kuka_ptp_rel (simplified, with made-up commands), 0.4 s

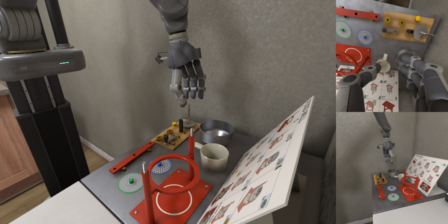R joints -20 41 24 100 -40 41 -55, 543 369 220, 14 8 -99, -26 97 4, 51, tips 0 -42 176, 30 33 178, 0 33 178, -30 33 178. Torso joints 898. Base. Camera 943 -73 426, -69 59 -41, 67 74 -5

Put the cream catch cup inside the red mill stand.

PTP_REL {A1 0.73, A2 6.52, A3 -2.21, A4 -3.29, A5 -1.85, A6 -5.37, A7 -0.75}
GRIP(42.3)
SET_thumb({thumb_x 0.0, thumb_y 1.9, thumb_z -0.2})
SET_index({index_x 0.0, index_y -1.1, index_z -0.1})
SET_middle({middle_x 0.0, middle_y -1.1, middle_z -0.1})
SET_ring({ring_x 0.0, ring_y -1.1, ring_z -0.1})
